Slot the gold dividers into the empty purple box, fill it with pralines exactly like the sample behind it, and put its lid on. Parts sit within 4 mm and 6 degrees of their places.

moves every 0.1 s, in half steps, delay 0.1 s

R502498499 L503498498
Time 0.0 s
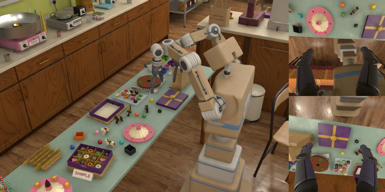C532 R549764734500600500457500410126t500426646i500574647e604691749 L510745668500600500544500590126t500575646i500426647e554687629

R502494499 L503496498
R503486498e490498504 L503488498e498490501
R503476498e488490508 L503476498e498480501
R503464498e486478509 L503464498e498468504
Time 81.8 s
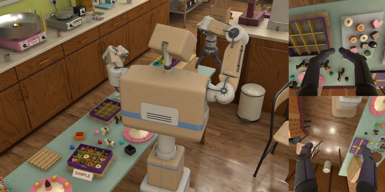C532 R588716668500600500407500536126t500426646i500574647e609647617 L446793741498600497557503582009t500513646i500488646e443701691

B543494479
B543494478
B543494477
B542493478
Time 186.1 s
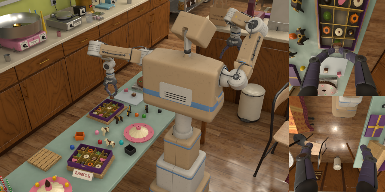C532 R628716696500600500414500552126t500426646i500574647e640647643 L429793719500600500409500541008t500513646i500488646e419687679

L453532419500518500500e500504448
L473544453e497520488
L489538483e495524508
L498518497e497514507
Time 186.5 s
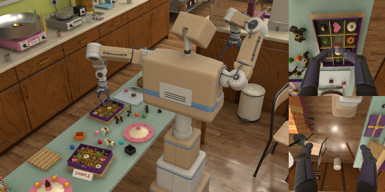C532 R628716696500600500414500552126t500426646i500574647e640647643 L420799703500600500414500551008t500513646i500488646e419687668

hold
hold
hold
L500514496
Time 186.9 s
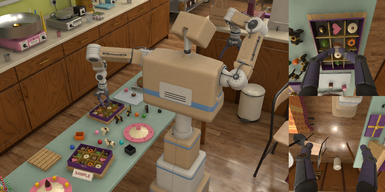C532 R628716697500600500414500551126t500426646i500574647e640647643 L419802703500600500414500551008t500513646i500488646e419688669

L498530494
L498534497
L499528498
L501524497
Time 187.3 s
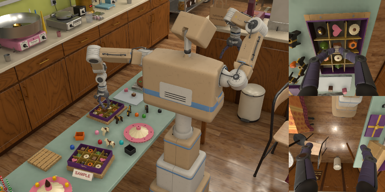C532 R628716697500600500414500552126t500426646i500574647e640647643 L419807703500600499414500551008t500513646i500488646e418692671

L501520494
L501512497
hold
hold
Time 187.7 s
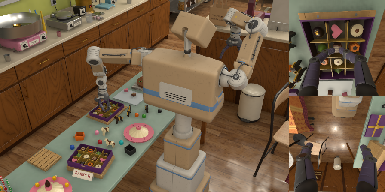C532 R628716697500600500414500552126t500426646i500574647e640647643 L419812703500600500414500551008t500513646i500488646e418695673

hold
hold
hold
L503498498
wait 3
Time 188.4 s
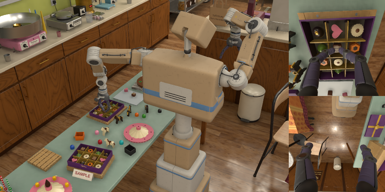C532 R628716697500600500414500552126t500426646i500574647e640647643 L419812703500600500414500551008t500513646i500488646e418695673

hold
Lt500496498i500507497
Lt500499499i500503499
Lt500502500i500499500
Lt500503500i500497500
L502478499
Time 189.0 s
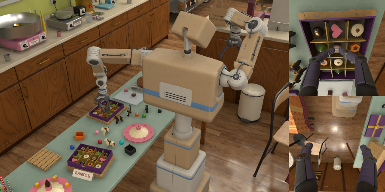C532 R628716697500600500414500552126t500426646i500574647e640647643 L419812703500600500414500551009t500513646i500488646e418695673

L503448501
L515430512500512500500e505460485
L534426535500528500500e505464508
L553444557500546500500e504480540
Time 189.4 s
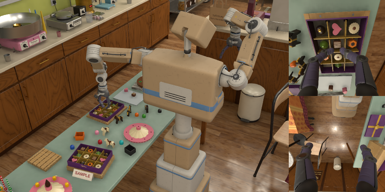C532 R628716697500600500414500552126t500426646i500574647e640647643 L420804704500600500416500554014t500516646i500485646e419690671

L562472572500562500500e502500567
L568492578500570500500e505516582
L570498581500572500500e508524587
L571498578500572500500e512530582
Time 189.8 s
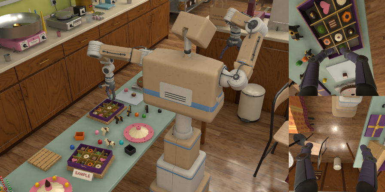C532 R628716697500600500414500552126t500426646i500574647e640647643 L432797718499600500443500582014t500516646i500485646e420688682

L570496576502572499500
L569496575500572500500
L570496576500572500500
L571498578500570500500
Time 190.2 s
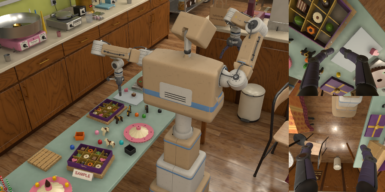C532 R628716697500600500414500552126t500426646i500574647e640647643 L445797733500600500485500599014t500516646i500485646e423694699

L568498578502570499500
L565506572502566499500
L564520571500564500500
L548536553501544502500
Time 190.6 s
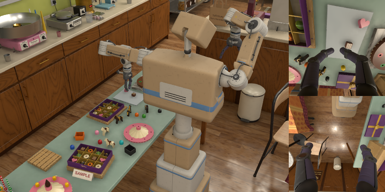C532 R628716697500600500414500551126t500426646i500574647e640647643 L459798749500600500536500593015t500516646i500485646e432702715

L528550529503522501500
L510540508
L502518499
hold
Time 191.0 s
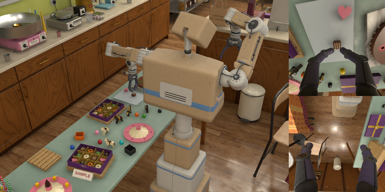C532 R628716697500600500414500551126t500426646i500574647e640647643 L468807759500600499559501581015t500516646i500485646e439708723

hold
L500498496t500502500i500498500
L498506497500498500500
L497516495
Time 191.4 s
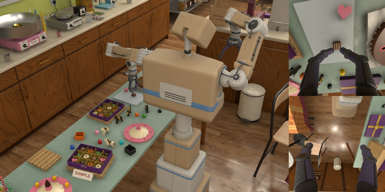C532 R628716697500600500414500552126t500426646i500574647e640647643 L468808759500600500559500581015t500516646i500485646e440709724

L498516497
L500514496
hold
hold
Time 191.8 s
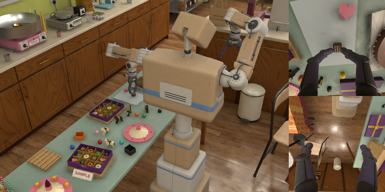C532 R628716697500600500414500552126t500426646i500574647e640647643 L467812759500600500558500581018t500518646i500483646e440710724

hold
Lt500496500i500504500
hold
Lt500496500i500504500
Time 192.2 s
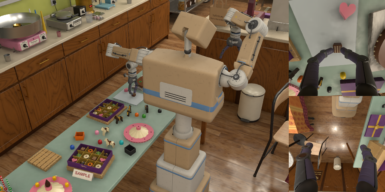C532 R628716697500600500414500552126t500426646i500574647e640647643 L467812759500600500558500581015t500516646i500484646e440710724

L501498497t500496500i500499500
Lt500496500i500499500
Lt500496500
Lt500501500i500501500
Lt500498499i500506498
Lt500496498i500509497
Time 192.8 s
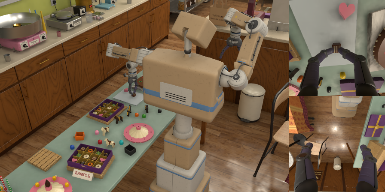C532 R628716697500600500414500552126t500426646i500574647e640647643 L467812759500600500558500581010t500512646i500485646e440710724

hold
L501482497
L501454497
L496424486
L482406464500498500500
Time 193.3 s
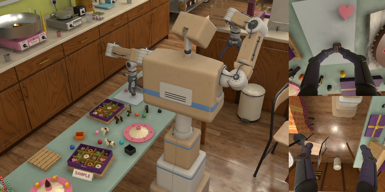C532 R628716697500600500414500552126t500426646i500574647e640647643 L467808759500600500558500581009t500512646i500487646e439708723

L464416435500496500500
L445452407498494501500
L437482390498494501500e447460413
L434494385499494498500e454460401
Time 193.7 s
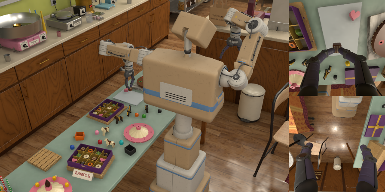C532 R628716696500600500414500552126t500426646i500574647e640647643 L460793747500600501556500583009t500512646i500487646e429699711

L435504387499494498500e463460400
L436514389498492501500e475462412
L450530411e486480440
L473544451
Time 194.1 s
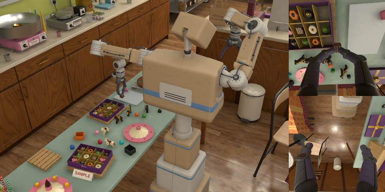C532 R628716696500600500414500552126t500426646i500574647e640647643 L446795725499600500552500585009t500512646i500487646e421691691

L489542479499500498500
L496520493
hold
hold
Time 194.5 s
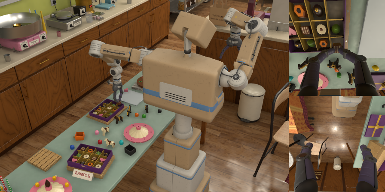C532 R628716697500600500414500552126t500426646i500574647e640647643 L443802718500600500552500586009t500512646i500487646e420691689

hold
L499518498
L497538499
L497544499
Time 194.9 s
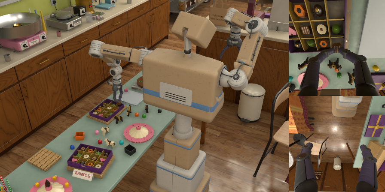C532 R628716696500600500414500552126t500426646i500574647e640647643 L442804718500600500551500586009t500512646i500487646e421692690

L499534498
L501518497
hold
hold
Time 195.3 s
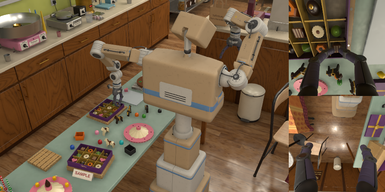C532 R628716697500600500414500552126t500426646i500574647e640647643 L442812718500600499551500586009t500512646i500487646e422695695

hold
hold
Lt500497499i500505499
L501492497t500501500i500501500
L502470499t500503500i500498500
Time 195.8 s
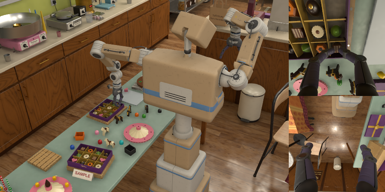C532 R628716697500600500414500552126t500426646i500574647e640647643 L442812718500600500551500586009t500512646i500487646e422695695

L503444505500498500500t500504500i500498500
L507430533500492500500t500503500e496486483
L514432567500484500500t500501500e503500512
L519456597500476500500e513520551
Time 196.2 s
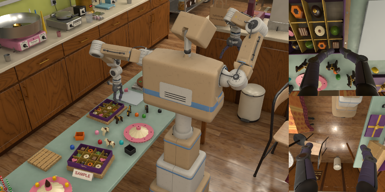C532 R628716696500600500414500552126t500426646i500574647e640647643 L443802721500600500550500587014t500516646i500485646e421692691

L522482614500470500500e527534580
L525496622500466500500e536540591
L527496620501466502500
L527494618501468502500
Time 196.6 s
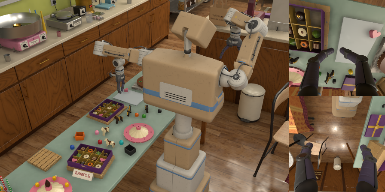C532 R628716697500600500414500552126t500426646i500574647e640647643 L447797744501600500531500595014t500516646i500485646e425697704

L527498618501468502500
L523514611501470502500
L520532594501476502500
L514546562501486502500
